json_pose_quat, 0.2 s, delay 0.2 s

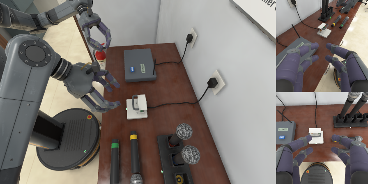R 581 -120 1102, 58 0 -81, 0 -100 0, 60, tips 22 -39 176, 22 39 176, -22 40 176, -22 -40 176. L 525 216 1081, 42 -67 -62, -85 -53 0, 21, tips 22 20 176, 22 -20 176, -22 -20 176, -22 20 176. Camera 661 -380 1517, 4 54 -84, 100 -9 -1
{"right": {"position": [0.581, -0.120, 1.102], "rotation": [0.002, 0.952, -0.001, 0.307], "gripper": 0.060, "thumb": [0.022, -0.039, 0.176], "index": [0.022, 0.039, 0.176], "middle": [-0.022, 0.040, 0.176], "ring": [-0.022, -0.040, 0.176]}, "left": {"position": [0.525, 0.216, 1.081], "rotation": [0.212, 0.787, -0.436, 0.382], "gripper": 0.021, "thumb": [0.022, 0.020, 0.176], "index": [0.022, -0.020, 0.176], "middle": [-0.022, -0.020, 0.176], "ring": [-0.022, 0.020, 0.176]}}

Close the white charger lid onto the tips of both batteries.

{"done": true}
